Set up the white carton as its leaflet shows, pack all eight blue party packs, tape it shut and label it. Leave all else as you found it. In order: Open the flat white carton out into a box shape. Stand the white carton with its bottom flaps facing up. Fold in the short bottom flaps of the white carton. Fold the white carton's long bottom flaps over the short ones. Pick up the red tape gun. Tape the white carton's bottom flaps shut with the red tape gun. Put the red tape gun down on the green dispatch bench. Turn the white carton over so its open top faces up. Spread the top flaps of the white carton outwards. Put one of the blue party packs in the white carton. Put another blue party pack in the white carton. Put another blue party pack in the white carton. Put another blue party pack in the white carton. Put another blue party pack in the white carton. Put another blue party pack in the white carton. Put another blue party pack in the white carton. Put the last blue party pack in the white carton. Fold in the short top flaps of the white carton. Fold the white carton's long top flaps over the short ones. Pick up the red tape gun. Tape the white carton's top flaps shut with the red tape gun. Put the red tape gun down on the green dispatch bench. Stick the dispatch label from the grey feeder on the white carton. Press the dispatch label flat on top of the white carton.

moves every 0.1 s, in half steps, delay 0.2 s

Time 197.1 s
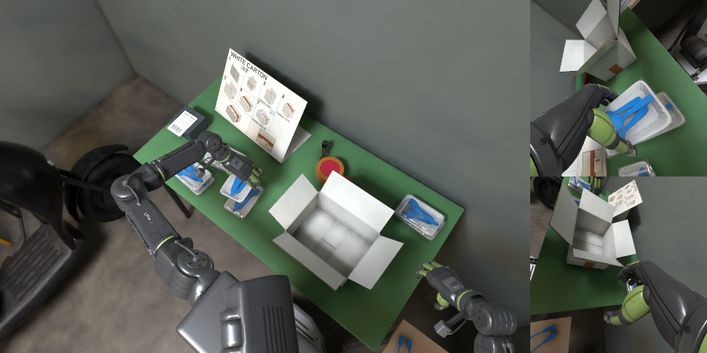C562 R595761294500600500464500593071t515504624i521589626m504590625r487591622l472592608e595740204 L459792400500599514414493550096t515514622i521399625m504397626r487400621l473402606e386728359

hold
hold
L513482489
L532462477500502500500
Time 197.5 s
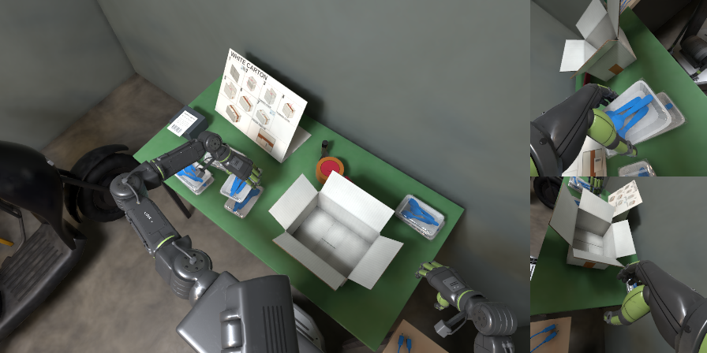C562 R595760294500600500464500593071t515504624i521589626m504590625r487591622l472592608e595740204 L459792400500599514414493550096t515514622i521399625m504397626r487400621l473402606e386726360

L553442464502504501500
L567430456501506503500
L577418452501508503500e533496526
L580416450501508503500e542492531
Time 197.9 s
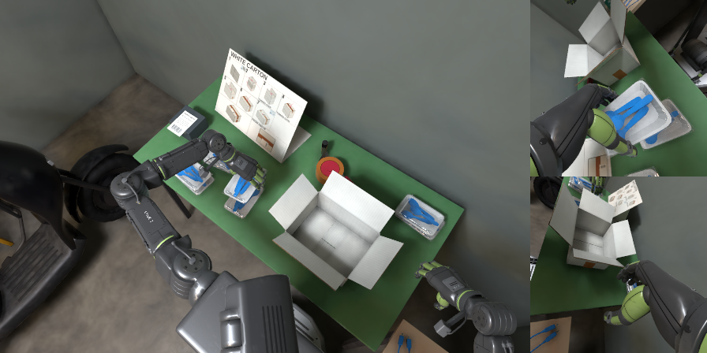C562 R594760294500600500464500593071t515504624i521589626m504590625r487591622l472592608e595740204 L465785396500599515414492551096t515514622i521399625m504397626r487400621l473402606e388726360

L584418447501506503500e553492536
L586428444499506502500e567496539
L594444439499508502500e576498540
L598464435501508503500e586498539
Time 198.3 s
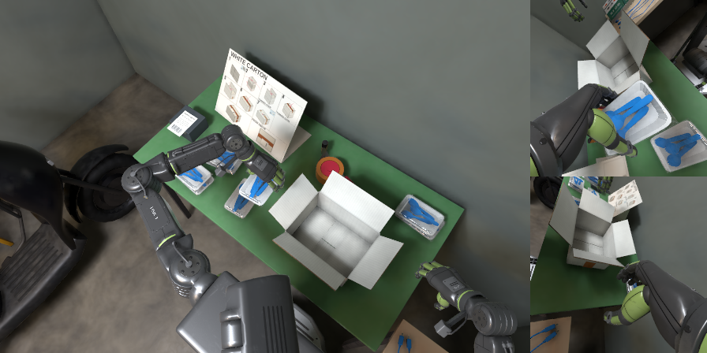C562 R595761294500600500464500593071t515504624i521589626m504590625r487591622l472592608e595740204 L482768386498599515417490555096t515514622i521399625m504397626r487400621l473402606e397725367

L604486433502508501500e595500535
L604508433502508501500e601502529
L601524434501508503500
L597532436501506503500
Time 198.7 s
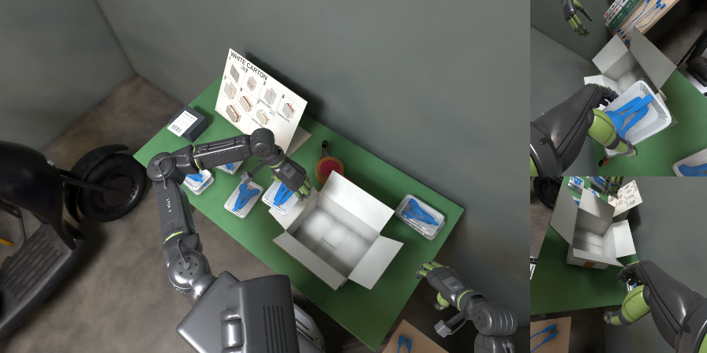C562 R595761294500600500464500593071t515504624i521589626m504590625r487591622l472592608e595740204 L504760373497599516421488560096t515514622i521399625m504397626r487400621l473402606e415724375

L581546445502506501500
L558558460
L528560479501502498500
L506556494
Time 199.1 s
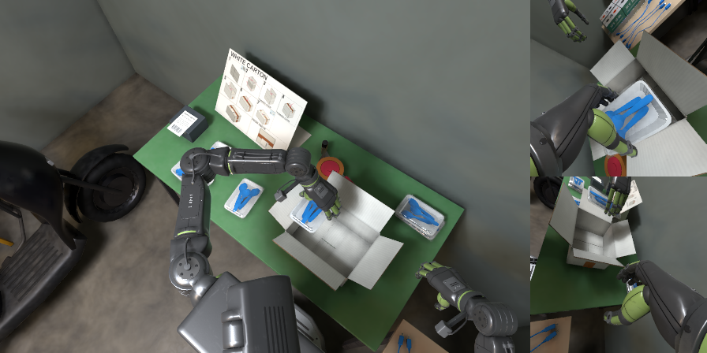C562 R595761294500600500464500593071t515504624i521589626m504590625r487591622l472592608e595741204 L525767360495598517424486564096t515514622i521399625m504397626r487400621l473402606e437727379

L496566500
L496580500
L497590501e498536492
L497590501
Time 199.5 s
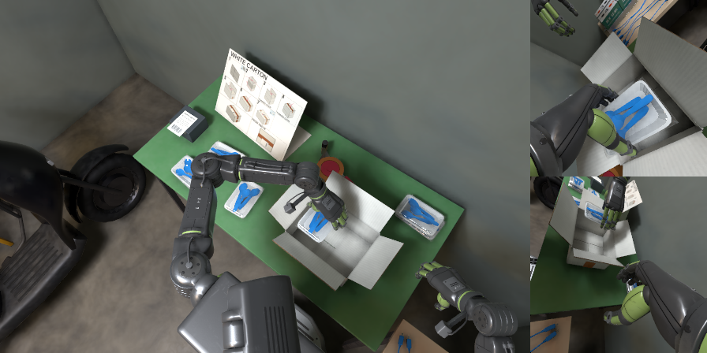C562 R595761294500600500464500593071t515504624i521589626m504590625r487591622l472592608e595741204 L529781357496598517425486564096t515514622i521399625m504397626r487400621l473402606e440734378

L498588499
L497586498
L497566498
L496548500
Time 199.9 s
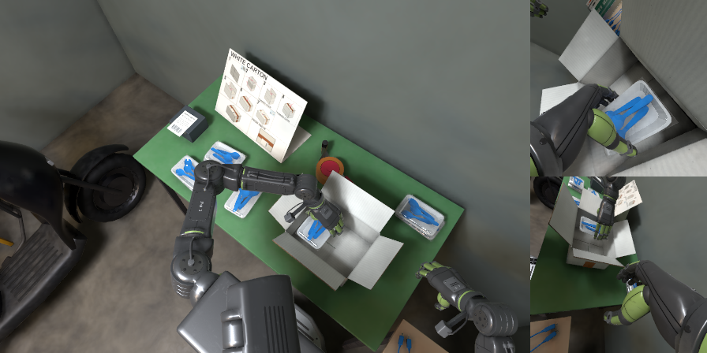C562 R595761294500600500464500593071t515504624i521589626m504590625r487591622l472592608e595740204 L529801357496598517425486564096t515514622i521399625m504397626r487400621l473402606e440742376

L497536501
L497530501
L498526499
L498522499t499495502i500504501
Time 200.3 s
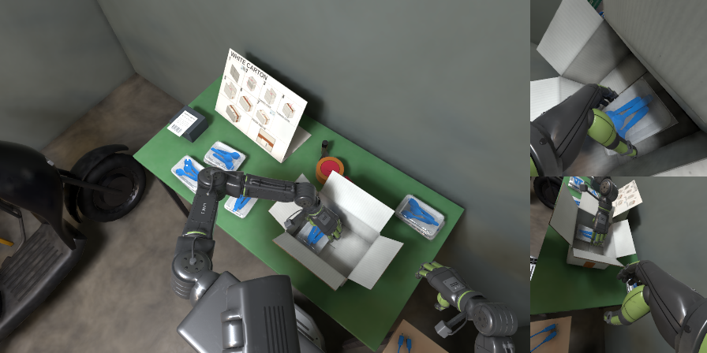C562 R595761294500600500464500593071t515504624i521589626m504590625r487591622l472592608e595740204 L529813357496598517425486564096t515514622i521399625m504397626r487400621l473402606e441748374

L497514498t500498500i500501500r500501500
Lt500501500i500499500m500499500r500499500l500499500
Lt500502499i500497499m500496499r500496500l500497499
Lt500504499i500495499m500494498r500494500l500496498
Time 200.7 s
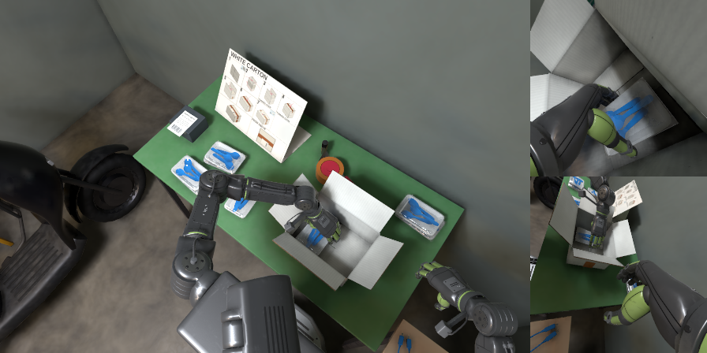C562 R595761294500600500464500593071t515504624i521589626m504590625r487591622l472592608e595740204 L529818357496598517425486564096t515515622i521399625m504397626r487401621l473402606e441750373

Li500493497r500491499l500496497
Lt500500499i500495498l500495497
Lt500498501
Lt500496501i500498499l499493496
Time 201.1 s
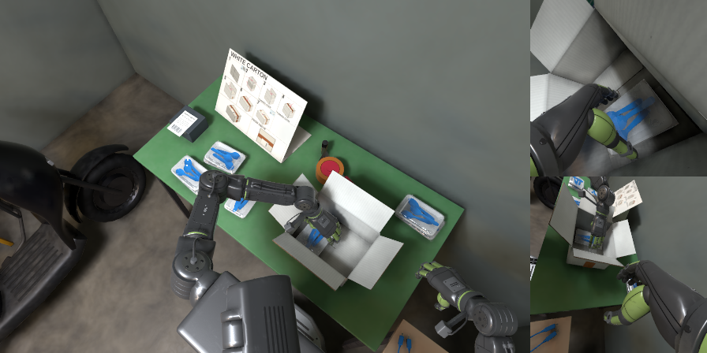C562 R595761294500600500464500593071t515504624i521589626m504590625r487591622l472592608e595740204 L529818357496598517425486564096t515519621i521393624m504392624r487394621l473398604e441750373

Lt500498501
Lt500499500l499496498
hold
hold
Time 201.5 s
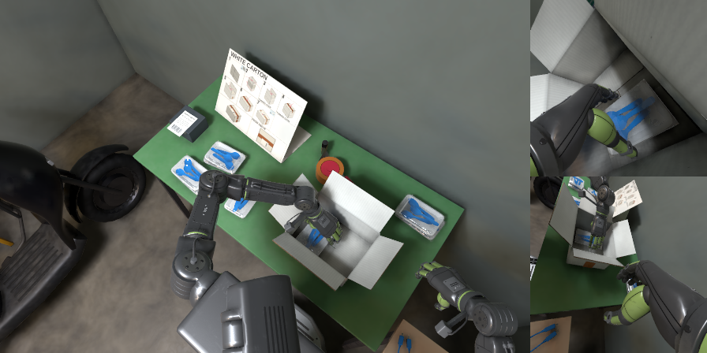C562 R595761294500600500464500593071t515504624i521589626m504590625r487591622l472592608e595740204 L529818357496598517425486564096t515515622i521395624m504391624r487390621l472394601e441750373

hold
L498498499502500501500t500499501i500497499m500501501r500501500l500501501
L501494498508502510500
L506490494513502517500t500495502i500503501m500505501r500506501l500505503e541478505
L507488492515500518500t500494502m500506501r500505501l500505503
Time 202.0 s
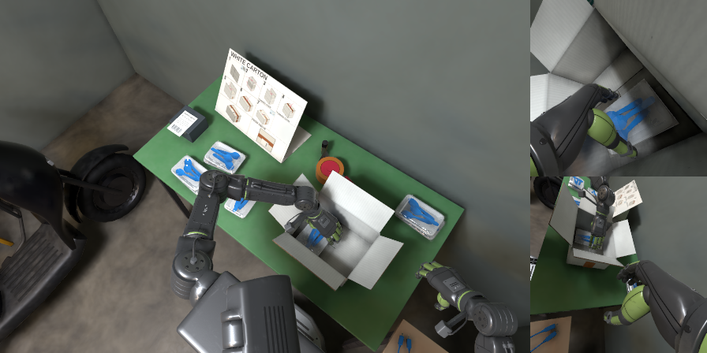C562 R595761294500600500464500593071t515504624i521589626m504590625r487591622l472592608e595740204 L529818357495598518425484564096t515515622i521395624m504391624r487391621l472393601e441750373

L504490493513500514500m500510501r500510501
L497494498508500507500t500497501i500506500m500506500r500506500l500505503
L492498507503500502500m500505500r500505500l500501500
L485500510t500495501i500503500m500499500l500501500
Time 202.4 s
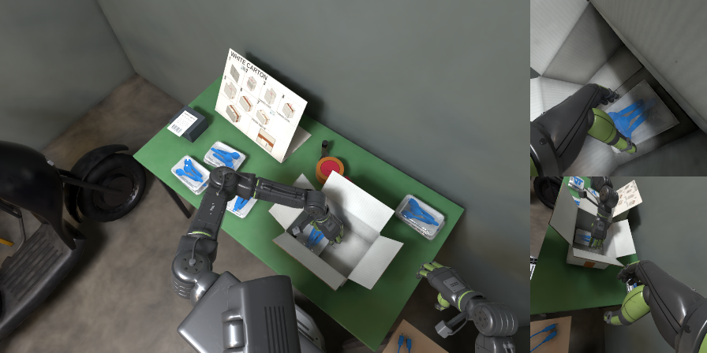C562 R595761294500600500464500593071t515504624i521589626m504590625r487591622l472592608e595740204 L530816356484595527428470563096t515509624i521398625m504400626r487399622l472398604e449747374

L486498508t500493501m500501500l500501501
L491498504t500496500l500497499
L496498502t500499500i500503500l500502501
Lt500501499i500501500l500498499
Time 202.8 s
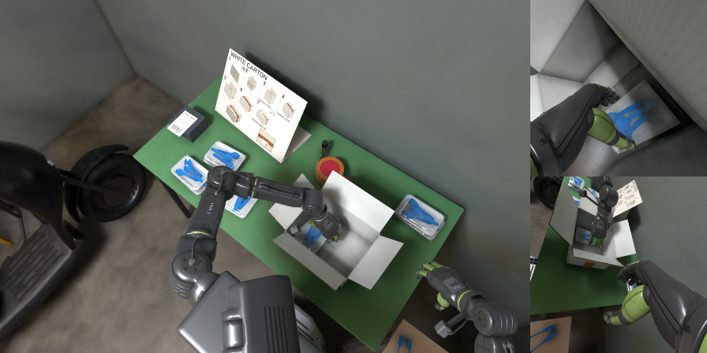C562 R595761294500600500464500593071t515504624i521589626m504590625r487591622l472592608e595740204 L528816358484595528428469562087t515503625i521402626m504402625r487402621l472400605e448746374

Lt500497500i500501500m500501500l500503501
Lt500500499i501499500l501502501
Lt500501500
L496498500l501502501
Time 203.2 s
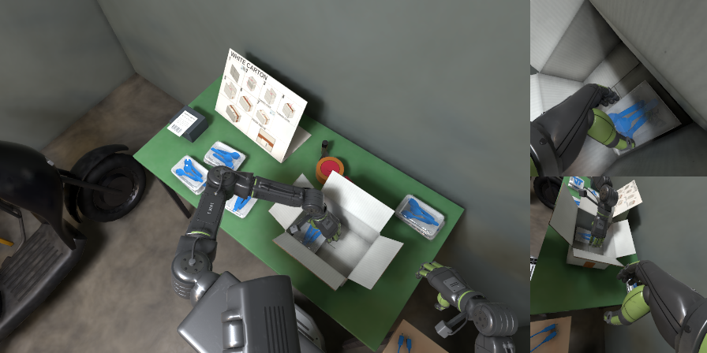C562 R595761294500600500464500593071t515504624i521589626m504590625r487591622l472592608e595740204 L528816358483595528428469562083t515502625i521403626m504403625r487402621l472401605e448746374

L495498501l499500500
Ll500499500
Ll500499500
hold
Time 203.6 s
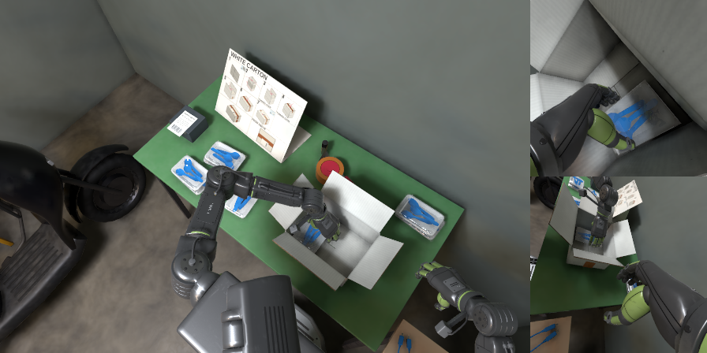C562 R595761294500600500464500593071t515504624i521589626m504590625r487591622l472592608e595740204 L527816358483595528428469562086t515504624i521403626m504403625r487402621l472403606e448746374

hold
L499478497
L500456496
L501438498
L501430498
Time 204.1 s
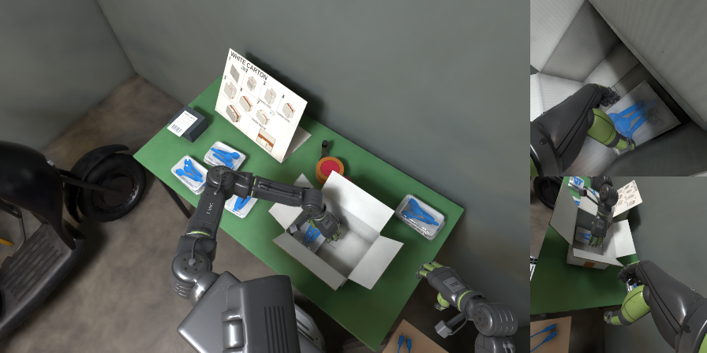C562 R595761294500600500464500593071t515504624i521589626m504590625r487591622l472592608e595740204 L527815358484595528428469562086t515504624i521403626m504403625r487402621l472402606e448745374

L498414499
L498400499
L498396499e501448510
L498402499
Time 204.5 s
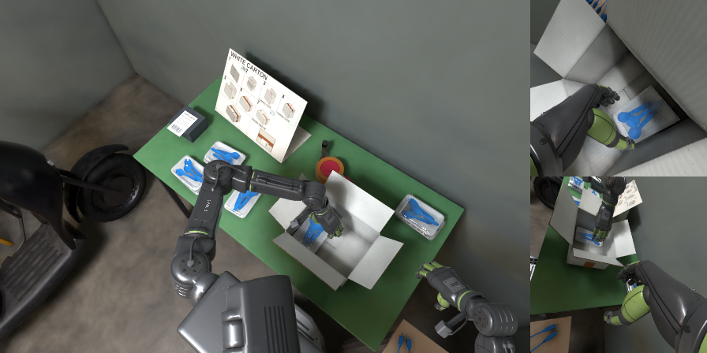C562 R595761294500600500464500593071t515504624i521589626m504590625r487591622l472592608e595740204 L528800358484595528428469562086t515504624i521403626m504403625r487402621l472402606e447739376

L498422499
L495444501498498499500t500506499i500494499m500493500r500494500l500495498
L482464515495498497500t500515495i500483494m500483496r500483496l500487492
L463478532489498496500t500515494
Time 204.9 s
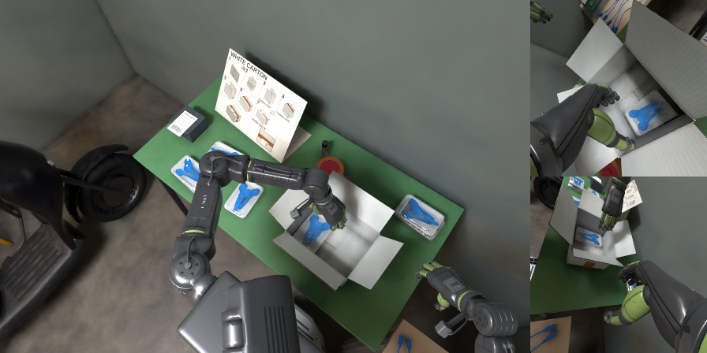C562 R595761294500600500464500593071t515504624i521589626m504590625r487591622l472592608e595740204 L528780358484594529428469562086t515504624i521403626m504403625r487402622l472402606e447729378

L441482549483498493500r500490496
L424478562481498489500m500496498l499496497
L412474571479496488500
L407472576481492489500e400492485
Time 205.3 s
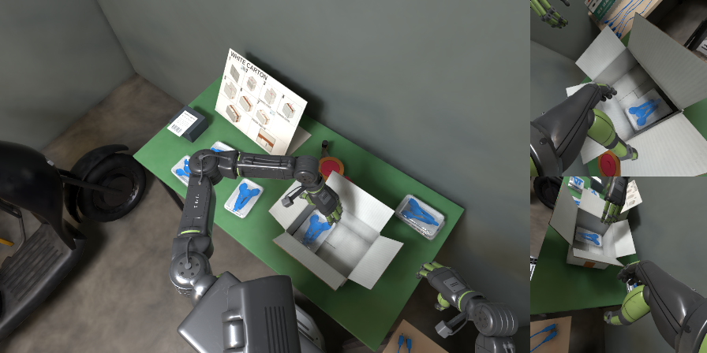C562 R595761294500600500464500593071t515504624i521589626m504590625r487591622l472592608e595740204 L521774363487597521426476563096t515519619i521387620m504387622r487386618l472390598e437729378

L407476576484490488500
L407482573488490488500
L404500569492490490500
L403520564495488493500
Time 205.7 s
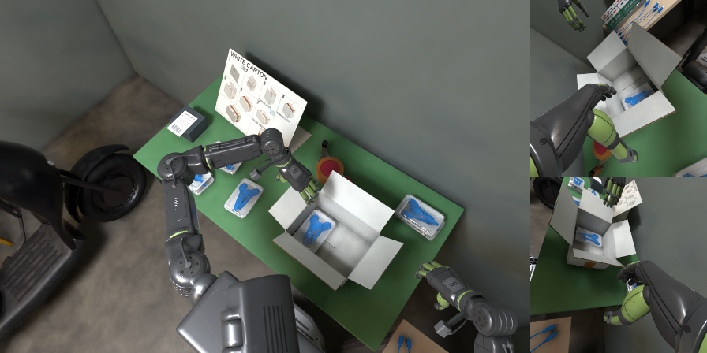C562 R595761294500600500464500593071t515504624i521589626m504590625r487591622l472592608e595740204 L502769379496600507422492562096t515520618i521386620m504386621r487385617l472390598e416728375

L405542551499488495500
L410560540502488497500
L417576530507490500500
L426584524511494502500
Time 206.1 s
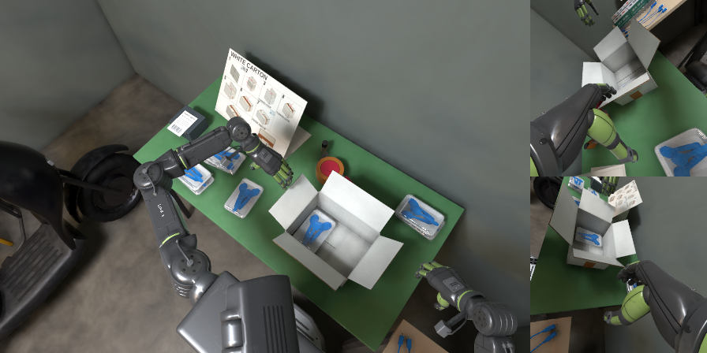C562 R595761294500600500464500593071t515504624i521589626m504590625r487591622l472592608e595740204 L482773392502600503417500555096t515520618i521386620m504385621r487385617l472390598e400728369

L433582519512496503500
L440572516512498503500
L453556509510498503500
L468538507506500501500
